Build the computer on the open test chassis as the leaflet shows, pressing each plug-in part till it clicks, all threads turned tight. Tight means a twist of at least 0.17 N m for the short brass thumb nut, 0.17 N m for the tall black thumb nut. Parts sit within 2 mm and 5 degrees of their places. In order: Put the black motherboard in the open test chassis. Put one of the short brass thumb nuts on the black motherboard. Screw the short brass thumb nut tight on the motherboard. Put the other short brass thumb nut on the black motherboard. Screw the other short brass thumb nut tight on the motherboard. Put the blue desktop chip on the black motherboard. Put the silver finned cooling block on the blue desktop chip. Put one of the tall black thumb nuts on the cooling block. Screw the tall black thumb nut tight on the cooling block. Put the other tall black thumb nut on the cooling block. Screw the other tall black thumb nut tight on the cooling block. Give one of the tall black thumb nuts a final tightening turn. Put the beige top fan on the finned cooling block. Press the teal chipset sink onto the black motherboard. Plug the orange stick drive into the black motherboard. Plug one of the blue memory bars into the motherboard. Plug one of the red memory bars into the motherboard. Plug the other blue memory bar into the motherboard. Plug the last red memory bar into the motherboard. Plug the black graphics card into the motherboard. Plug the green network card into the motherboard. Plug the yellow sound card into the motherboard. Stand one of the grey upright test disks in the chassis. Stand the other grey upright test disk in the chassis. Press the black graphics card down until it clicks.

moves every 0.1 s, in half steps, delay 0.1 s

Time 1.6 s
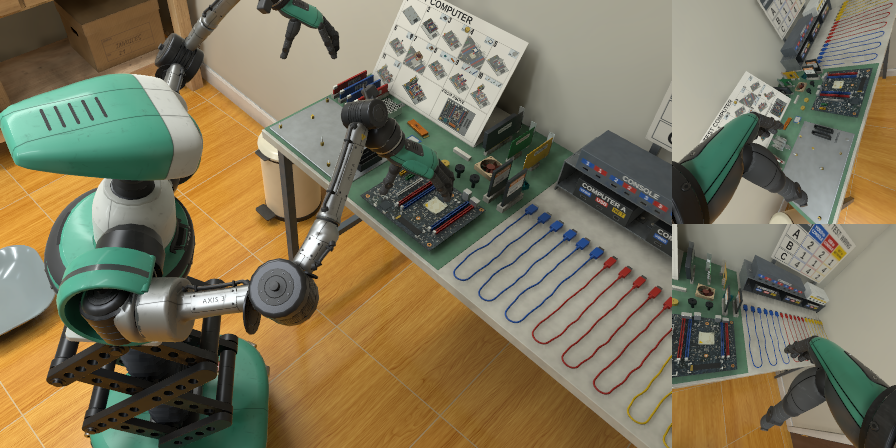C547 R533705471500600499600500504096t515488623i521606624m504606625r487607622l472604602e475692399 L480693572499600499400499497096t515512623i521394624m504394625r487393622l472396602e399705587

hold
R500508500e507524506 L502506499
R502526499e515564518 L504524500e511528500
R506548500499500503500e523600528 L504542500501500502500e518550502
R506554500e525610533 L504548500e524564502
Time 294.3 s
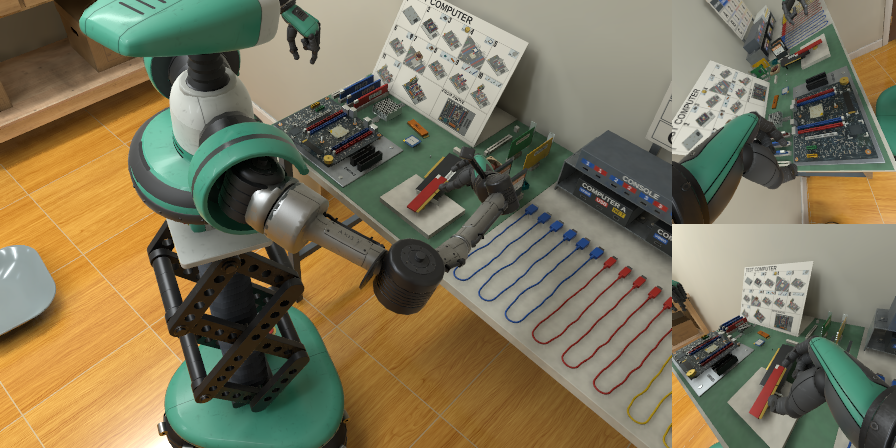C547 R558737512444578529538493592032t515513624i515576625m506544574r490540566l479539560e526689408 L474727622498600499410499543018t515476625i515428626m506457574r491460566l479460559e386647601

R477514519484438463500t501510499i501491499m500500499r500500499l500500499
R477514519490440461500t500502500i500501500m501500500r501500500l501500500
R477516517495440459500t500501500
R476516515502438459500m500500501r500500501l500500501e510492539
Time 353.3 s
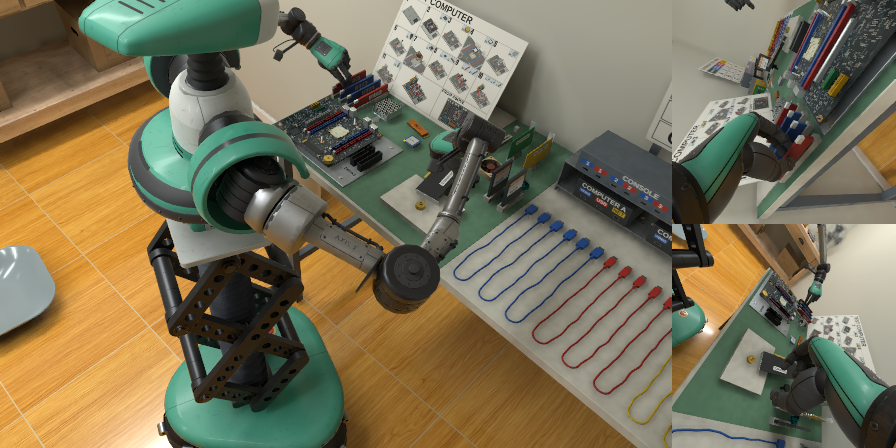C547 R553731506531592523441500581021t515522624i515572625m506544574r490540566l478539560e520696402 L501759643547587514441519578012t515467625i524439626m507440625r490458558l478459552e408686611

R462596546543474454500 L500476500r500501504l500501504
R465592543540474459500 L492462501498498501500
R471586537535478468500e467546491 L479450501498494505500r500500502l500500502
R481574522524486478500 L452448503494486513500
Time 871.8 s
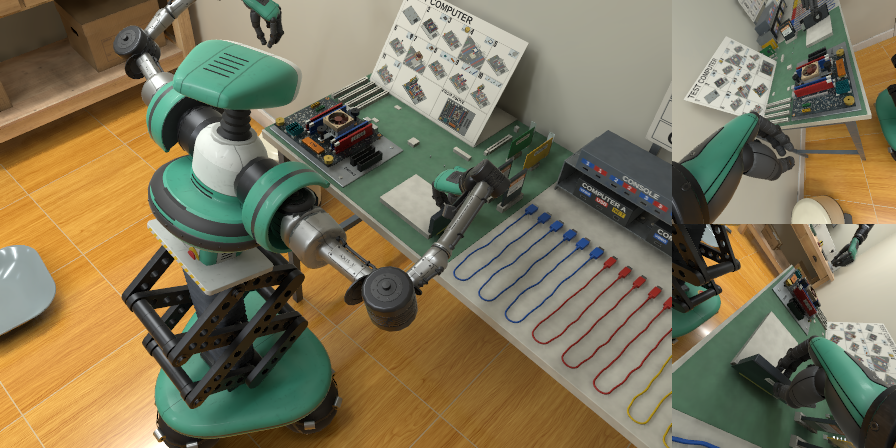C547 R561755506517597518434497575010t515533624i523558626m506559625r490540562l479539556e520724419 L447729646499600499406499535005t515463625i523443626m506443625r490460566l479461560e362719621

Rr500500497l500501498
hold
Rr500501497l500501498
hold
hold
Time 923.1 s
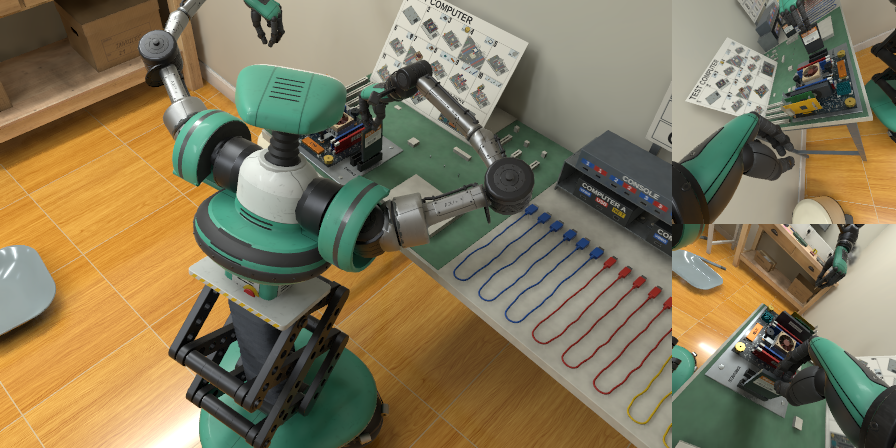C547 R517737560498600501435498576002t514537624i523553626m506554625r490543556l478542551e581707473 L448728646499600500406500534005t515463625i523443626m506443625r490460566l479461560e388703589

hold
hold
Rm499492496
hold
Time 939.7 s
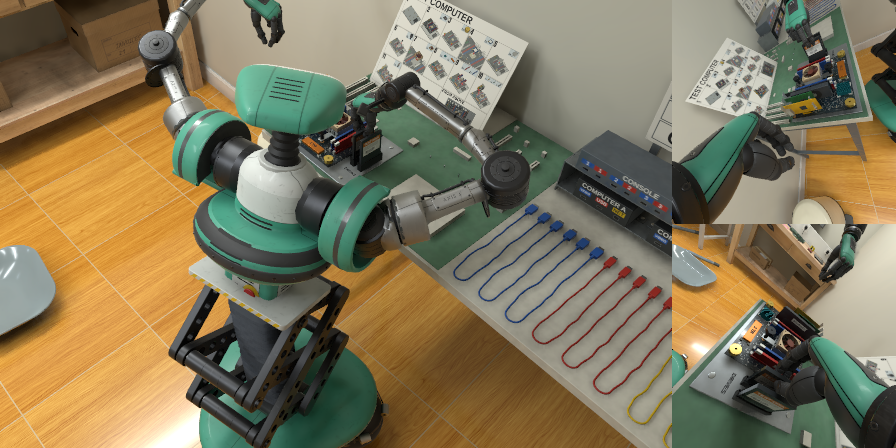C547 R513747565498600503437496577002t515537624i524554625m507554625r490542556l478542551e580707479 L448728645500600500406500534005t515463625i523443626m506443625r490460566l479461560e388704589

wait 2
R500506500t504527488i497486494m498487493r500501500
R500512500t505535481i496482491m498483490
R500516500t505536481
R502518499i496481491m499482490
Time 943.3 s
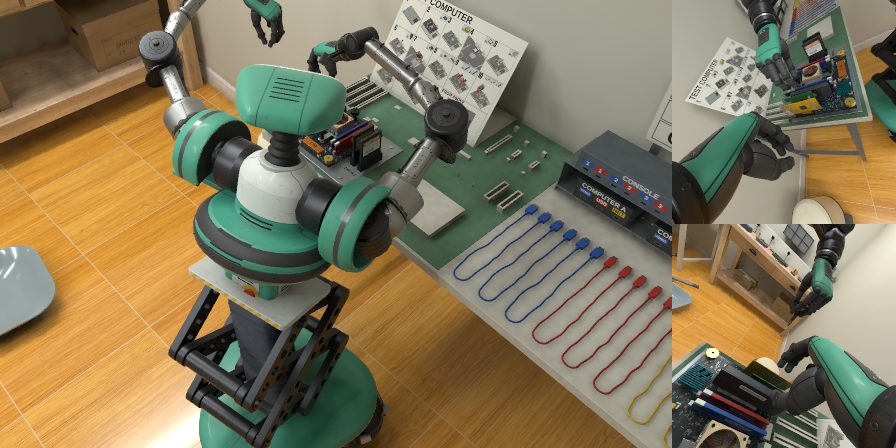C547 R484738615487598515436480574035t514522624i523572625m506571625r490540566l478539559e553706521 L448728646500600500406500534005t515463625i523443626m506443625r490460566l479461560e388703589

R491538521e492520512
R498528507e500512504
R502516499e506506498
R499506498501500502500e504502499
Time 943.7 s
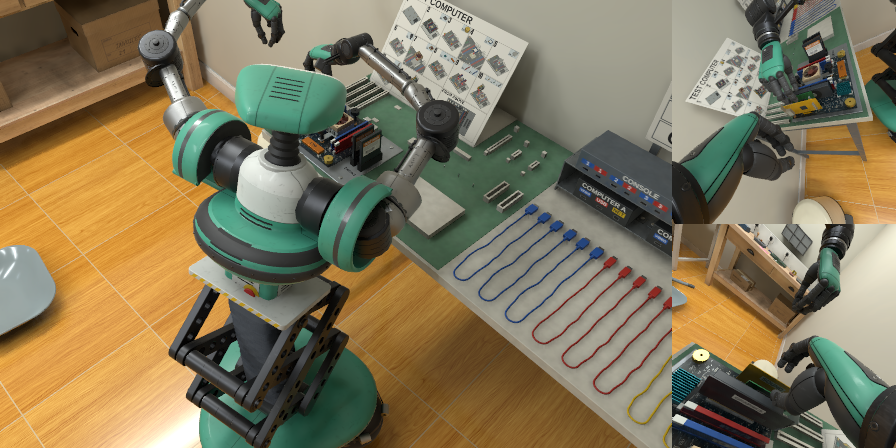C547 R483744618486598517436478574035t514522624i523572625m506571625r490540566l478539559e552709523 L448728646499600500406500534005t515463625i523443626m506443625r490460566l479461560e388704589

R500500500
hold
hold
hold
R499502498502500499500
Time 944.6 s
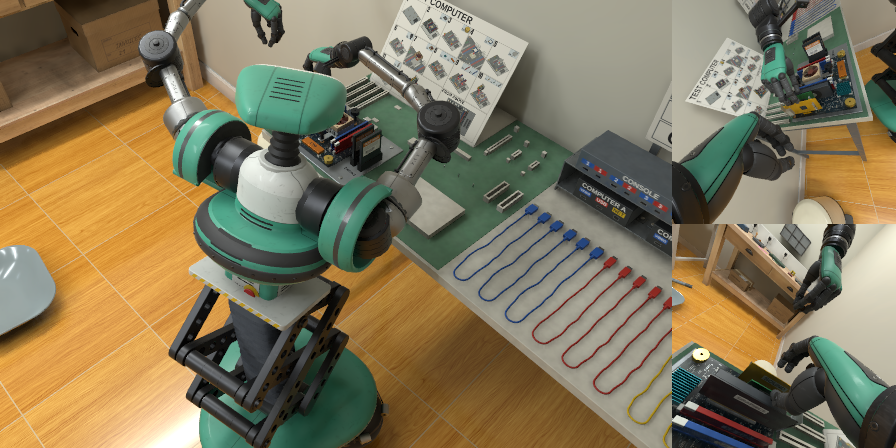C547 R482746618486597518437477574035t514522624i523572625m506571625r490540566l478539559e553709522 L448728646499600500406500534005t515463625i523443626m506443625r490460566l479461560e388704589

R502508499
hold
R500504500
R498504501
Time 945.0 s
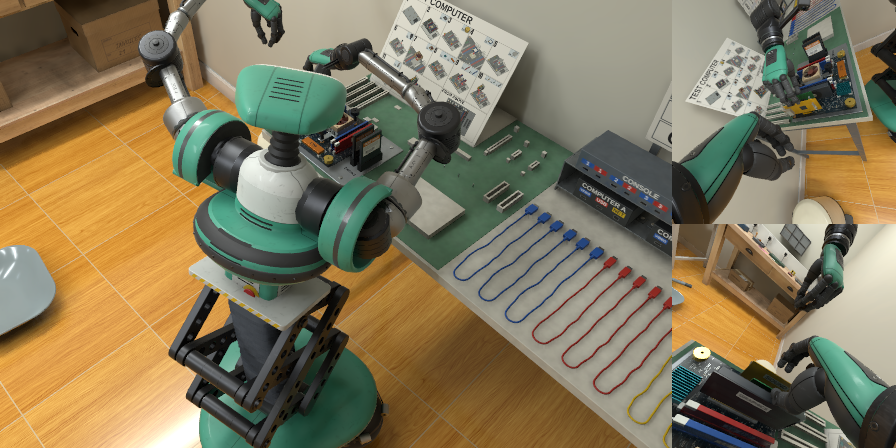C547 R482746618486597518437477574033t515524624i523572625m506571625r490540566l478539559e553710522 L448728645499600500406500534005t515463625i523443626m506443625r490460566l479461560e388704589

R497504503t500497501
R497502503t500496501
R497502503
R497502503t500495501
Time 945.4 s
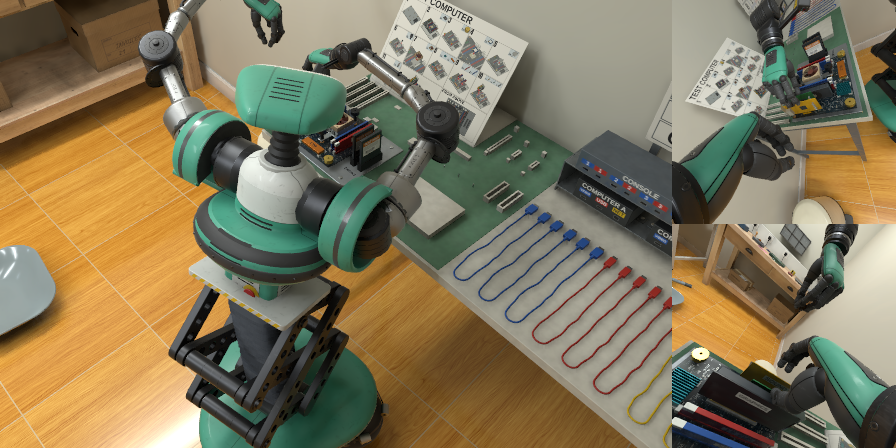C547 R482746618486597518437477574033t515523624i523572625m506571625r490540566l478539559e552710523 L448728646499600500406500534005t515463625i523443626m506443625r490460566l479461560e388704589

hold
R498502501
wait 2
R499502498t499496500
R501500497
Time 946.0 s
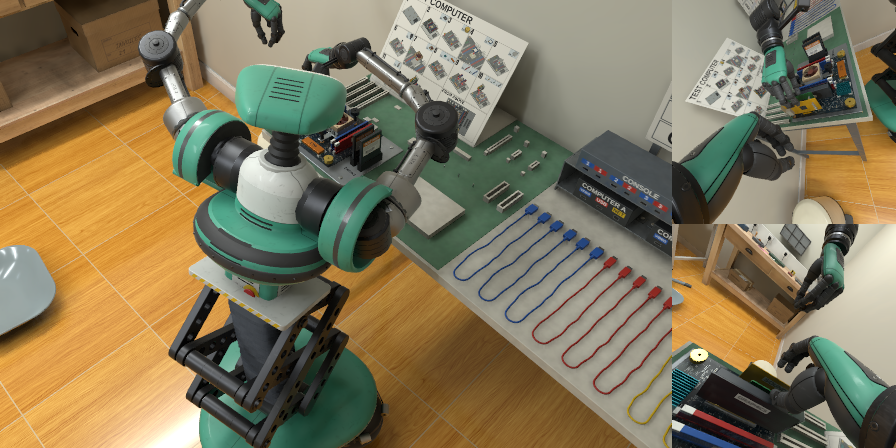C547 R481746619486597518437477574035t515522625i523572625m506571625r490540566l478539559e552710523 L448728646499600500406500534005t515463625i523443626m506443625r490460566l479461560e388704589

R501496497
R501492497
R499488498
R499484498t500502500
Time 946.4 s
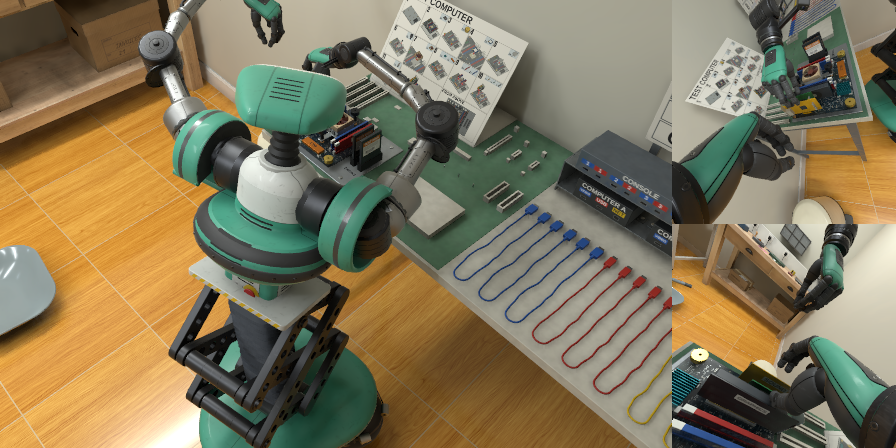C547 R482745618486597518437477574038t515519625i523572625m506571625r490540566l478539559e552709523 L448728646499600499406500534005t515463625i523443626m506443625r490460566l479461560e388704589

R498482501
R500480500t500503500
R500472500
R499466498t500501500
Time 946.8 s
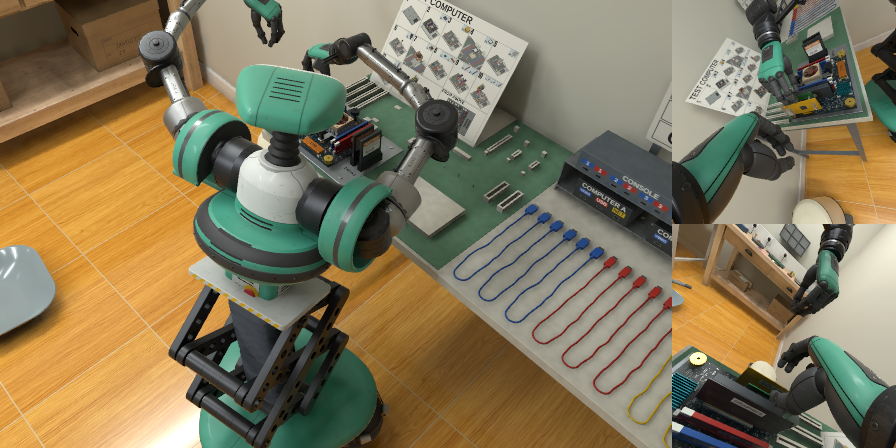C547 R482742618486597518437477574036t515521625i523572625m506571625r490540566l478539559e551708523 L448728646499600500406500534005t515463625i523443626m506443625r490460566l479461560e388704589

R499470498
R501480497
hold
hold
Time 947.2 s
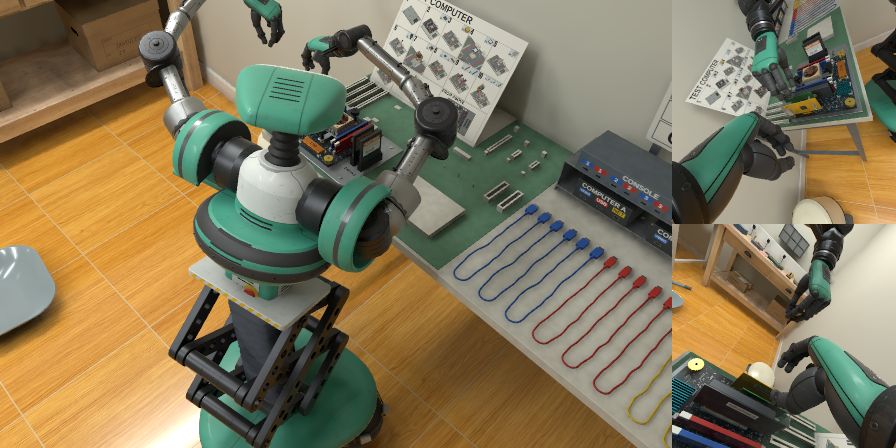C547 R482736618486597518437477574035t515522625i523572625m506571625r490540566l478539559e551707523 L448728646499600500406500534005t515463625i523443626m506443625r490460566l479461560e388704589

hold
R500488500
R500480500e498488494
R499482498
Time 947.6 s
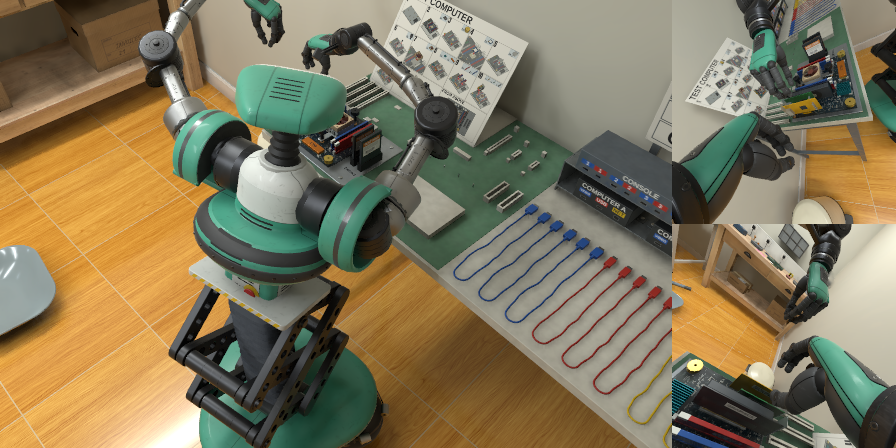C547 R482734618486597518437477574035t515522625i523572625m506571625r490540566l478539559e550706523 L448728646499600500406500534005t515463625i523443626m506443625r490460566l479461560e388704589

R499496498501498502500
R500524500
R503546501
R502548499
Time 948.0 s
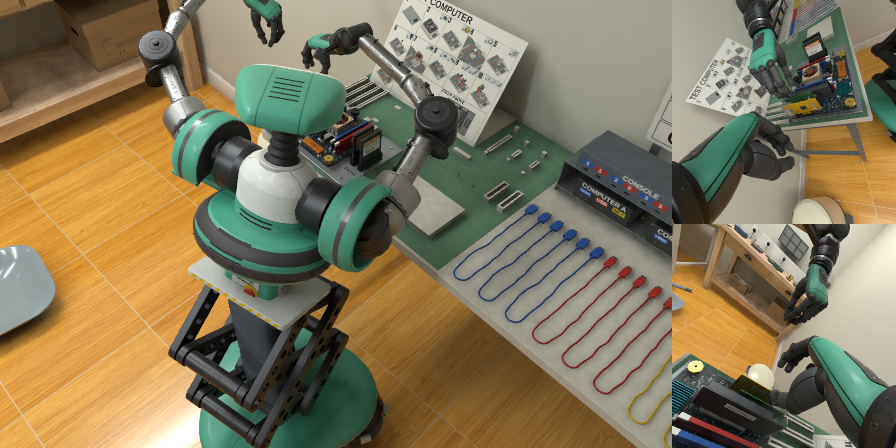C547 R482738618485597518437477574035t515522625i523572625m506571625r490540566l478539559e551708523 L448728646499600500406500534005t515463625i523443626m506443625r490460566l479461560e388704589

R499532498
R499516498
hold
hold
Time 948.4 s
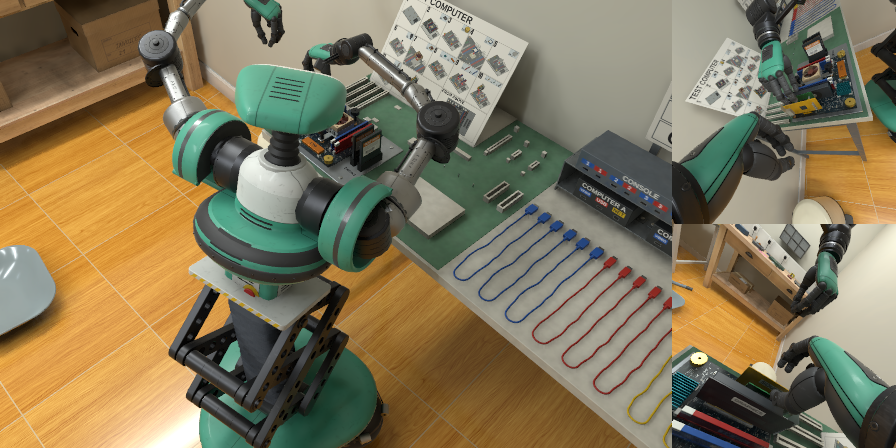C547 R482743618485597518437476574035t515522625i523572625m506571625r490540566l478539559e552710523 L448728646499600500406500534005t515463625i523443626m506443625r490460566l479461560e388704589

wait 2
R499502498
R499506498499502498500
R499510498
R498510501
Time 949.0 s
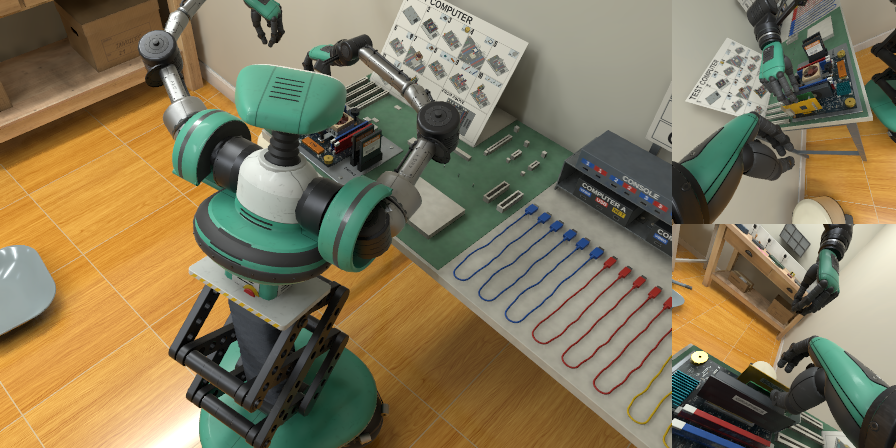C547 R482744618486597518437477574035t515522625i523572625m506571625r490540566l478539559e552710523 L448728646499600500406500534005t515463625i523443626m506443625r490460566l479461560e388704589

R500512500e500498500
R500510500502500499500
R499508498
R499506498
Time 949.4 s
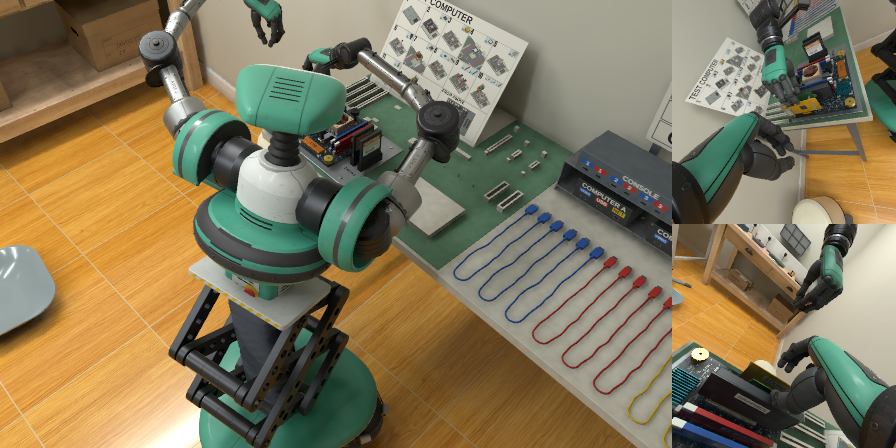C547 R482746618486597519437477574034t514522624i523572625m506571625r490540566l478539559e552709523 L448728646499600499406500534005t515463625i523443626m506443625r490460566l479461560e388704589

hold
Rt501498500
hold
R499502503t501497500
R497502503t501496500
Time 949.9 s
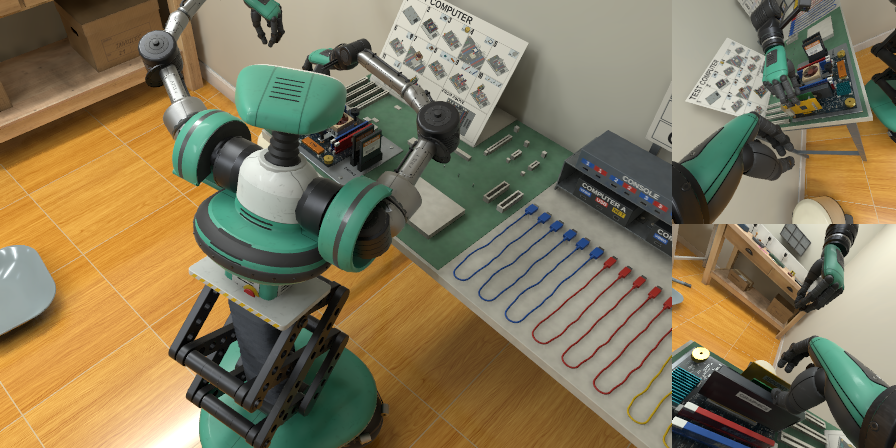C547 R482746618486597519437477574033t514524624i523572625m506571625r490540566l478539559e552710523 L448728646499600500406500534005t515463625i523443626m506443625r490460566l479461560e388704589

R497502503
R496502501t501496501
hold
hold
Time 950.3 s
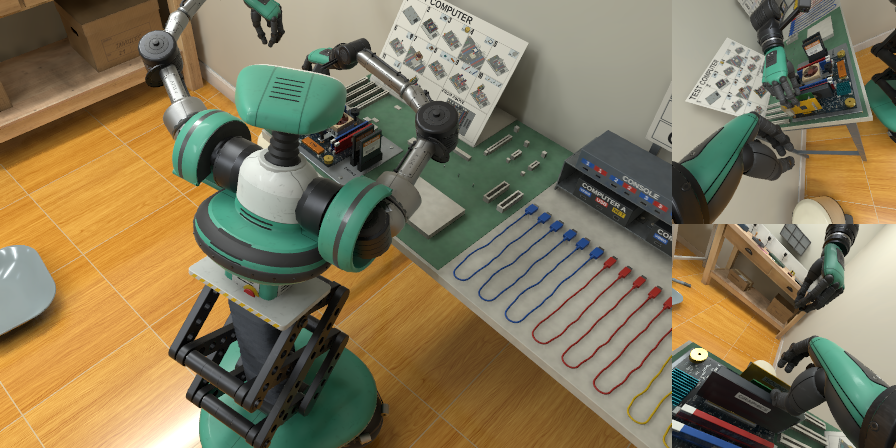C547 R481746619486597519437477574034t515522624i523572625m506571625r490540566l478539559e552710523 L448728646499600500406500534005t515463625i523443626m506443625r490460566l479461560e388704589

hold
Rt501496501
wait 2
R499502498
R501500497
R501496497t502495500
R499492498
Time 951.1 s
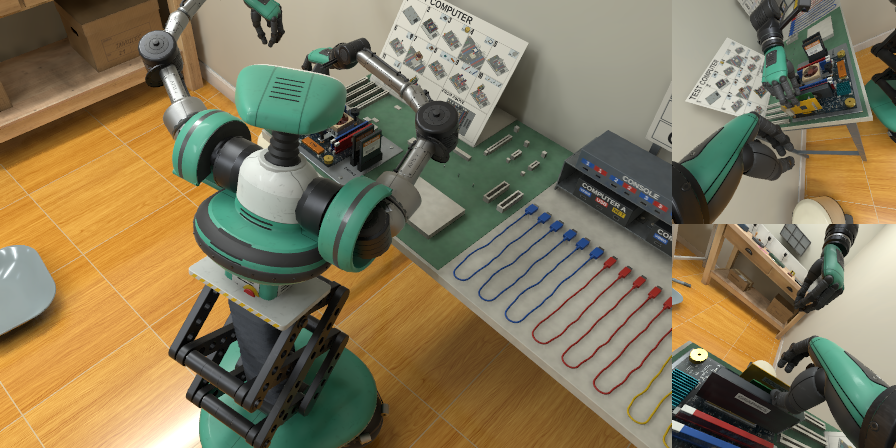C547 R481746619486597519437477574036t515521625i523572625m506571625r490540566l478539559e552710523 L448728646499600500406500534005t515463625i523443626m506443625r490460566l479461560e388704589

R499488498
R500482500t499501500
R500478500t499503500
R497474497t499504500i500498500m500498500
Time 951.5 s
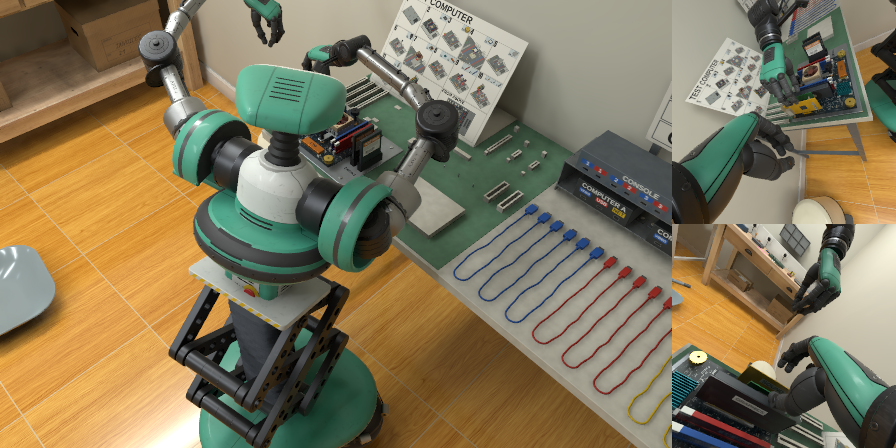C547 R481743619486597519437477574038t516519625i523572625m506571625r490540566l478539559e551709523 L448728646499600500406500534005t515463625i523443626m506443625r490460566l479461560e388704589

R489466483500500494500t500504499i500499500m500499500l501500500
R480462463498502484500t501516497i500493499m500493498r500500498l501500499
R464474432498502471500t500503500i500499500m500499500r500500501l501500500e483424478
R454496413499502462500t501514497i500493499m500493498r500500499l500500499e475414473
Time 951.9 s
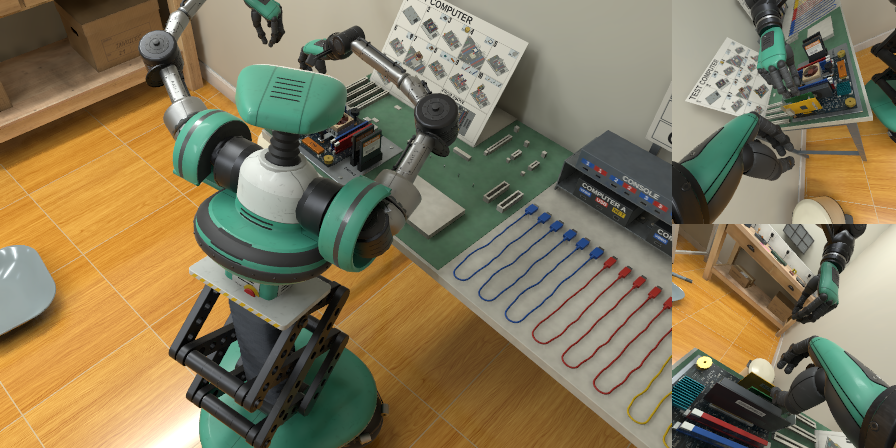C547 R478737611497598518436485575022t516530623i523567625m506567624r490540565l479539559e550700521 L448728646499600499406500534005t515463625i523443626m506443625r490460566l479461560e388704589

R461522425498502467500t499495501i500502500m500502501r500500501l500500501
R477542451498502477500t499495501i500502501
R492540479498502490500
R497530493499500496500
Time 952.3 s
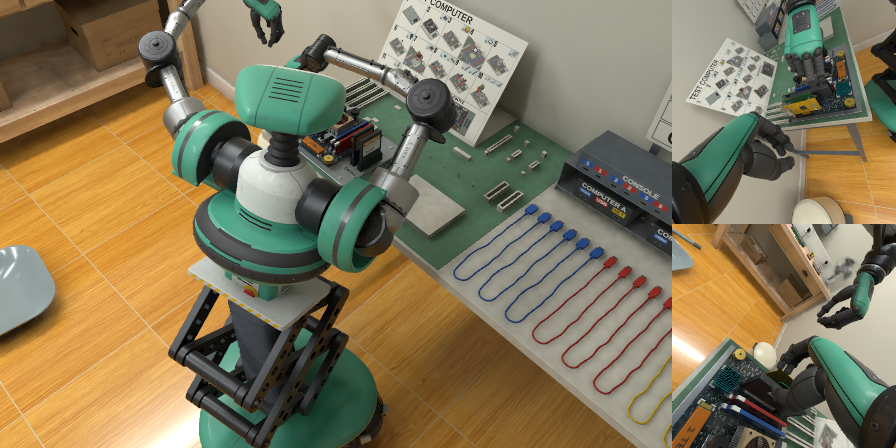C547 R473744600515597517435497576029t515525624i523569626m506568625r490540566l479539560e546691518 L448728646499600499406500534005t515463625i523443626m506443625r490460566l479461560e388704589

R499516498
hold
hold
hold
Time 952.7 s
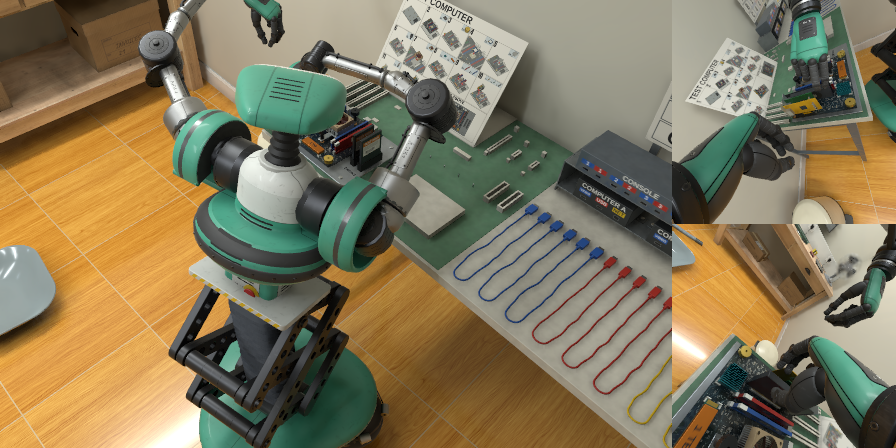C547 R473745600515598517435497576029t515525624i523569626m506569625r490540566l479539560e546692518 L448728646499600500406500534005t515463625i523443626m506443625r490460566l479461560e388704589

hold
R500504500t500499500m500501500
R501510502
R503516501
R502518499
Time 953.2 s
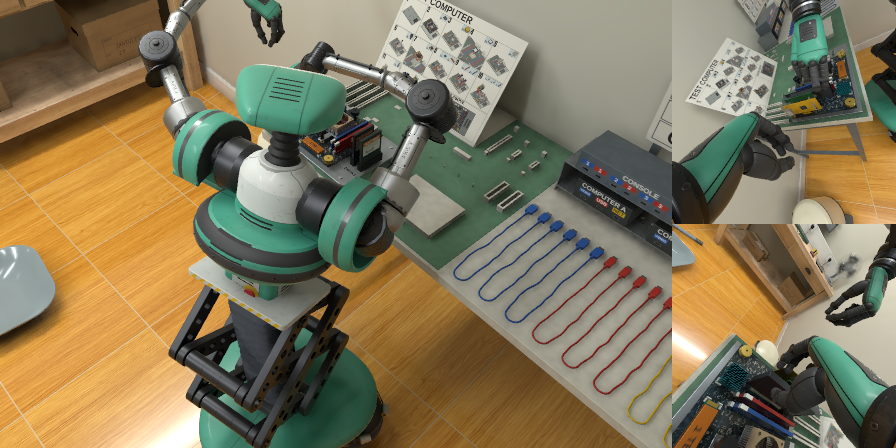C547 R473748600515598517435497576030t515524624i523569626m506570625r490540566l479539560e546692519 L448728646499600500406500534005t515463625i523443626m506443625r490460566l479461560e388704589

R502518499
R500514500
R500510500
R500508500e496494500
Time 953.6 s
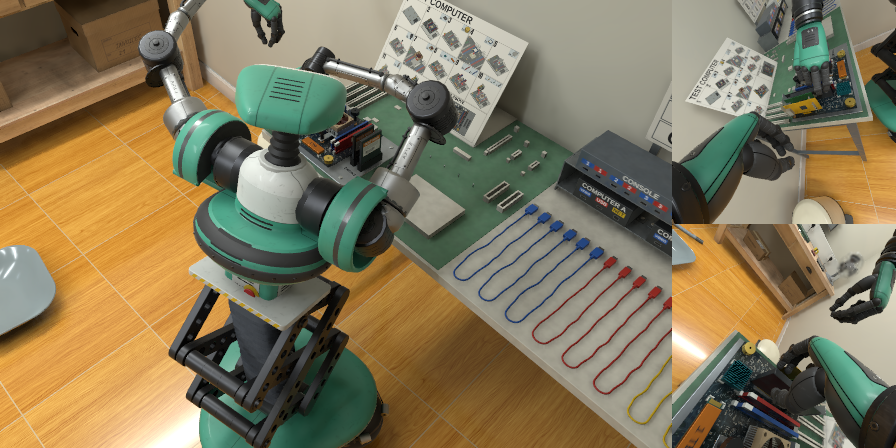C547 R474750600515598517435497576030t515524624i523569626m506570625r490540566l479539560e547693519 L448728646499600500406500534005t515463625i523443626m506443625r490460566l479461560e388704589

Re499496498
hold
hold
Rt500503500i500496499m500498500
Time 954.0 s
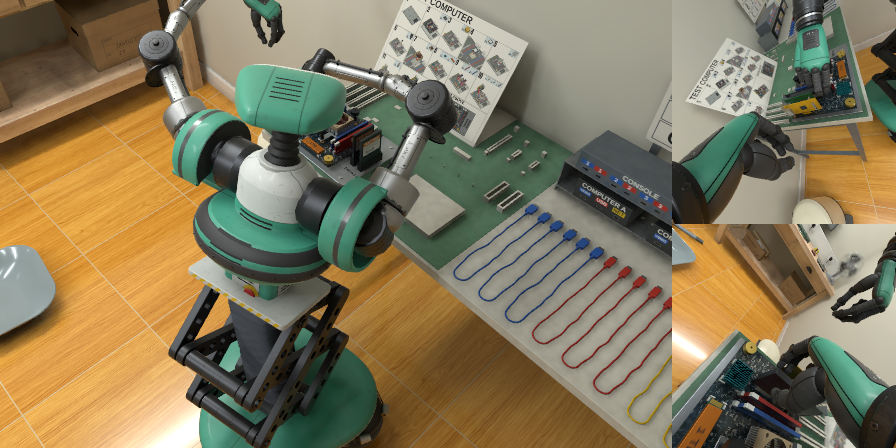C547 R474751600515598517435497576030t515524624i523569626m506570625r490540566l479539560e546693519 L448728646499600500406500534005t515463625i523443626m506443625r490460566l479461560e388704589

Rt500505500i500494499m500496500
hold
Rt500504500i500496500m500496500
Rt500504500i500497500m500496500
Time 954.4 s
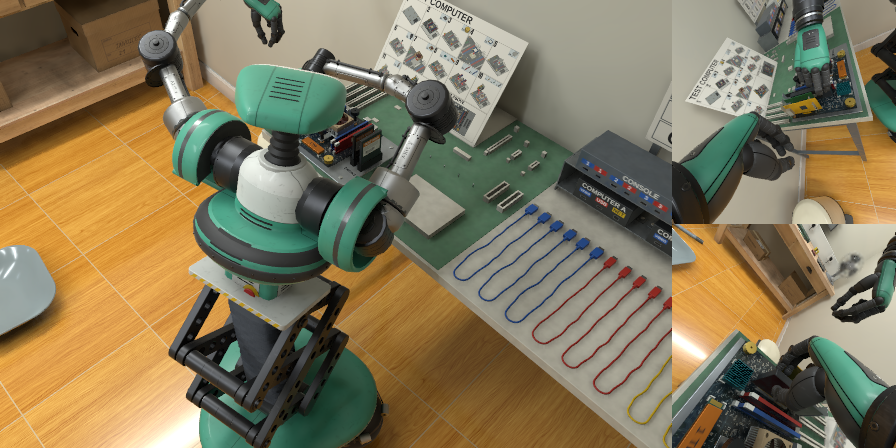C547 R474751600515598517435497576021t515529624i523564625m506565625r490540566l479539560e546693519 L448728646499600500406500534005t515463625i523443626m506443625r490460566l479461560e388704589

Rt500504500i500496500m500496500
Rt500504500i500496500m500496500
Rt500504500i500496500m500496500
Rt500499500i500501500m500495500
